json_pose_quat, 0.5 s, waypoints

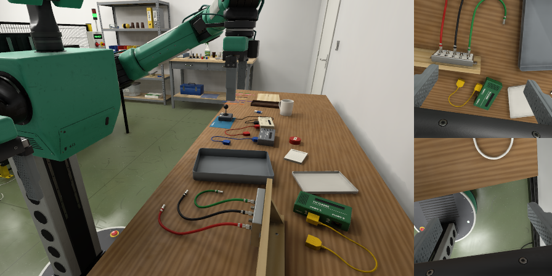R 393 -426 299, 0 0 -100, 0 -100 0, 110. L 607 20 381, 0 0 -100, 0 100 0, 110. Base. Camera 721 -548 511, -29 86 -41, 95 32 0
{"right": {"position": [0.393, -0.426, 0.299], "rotation": [0.002, -1.000, 0.000, 0.001], "gripper": 0.110}, "left": {"position": [0.607, 0.020, 0.381], "rotation": [0.001, 0.000, -1.000, -0.001], "gripper": 0.110}, "base": [0.000, 0.000, 0.000]}

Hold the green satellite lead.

{"right": {"position": [0.393, -0.425, 0.299], "rotation": [0.000, -1.000, 0.000, 0.001]}, "left": {"position": [0.607, 0.021, 0.381], "rotation": [0.001, 0.000, -1.000, 0.000]}, "base": [0.009, -0.047, 0.034]}
